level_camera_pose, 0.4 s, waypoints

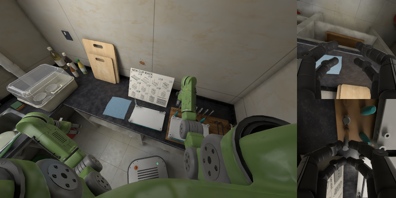R 266 715 463, 0 100 0, -28 0 -96, 8, tips 19 -13 147, 18 11 146, -18 7 145, -18 -7 145. L -487 653 218, 3 97 22, -99 0 11, 32, tips 18 24 146, 18 -24 147, -18 -24 147, -18 24 147. Base. Camera 858, 0 81 58, 100 0 0
R566679366500600500472500404008t500500500i500500500m500500500r500500500 L378663305503597522401500511032t500500500i500500500m500500500r500500500 B500500500

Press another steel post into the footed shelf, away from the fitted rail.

R566674366500600500472500404000t500503499i500495498m500498499r500501500 L378663304503597522401500511032
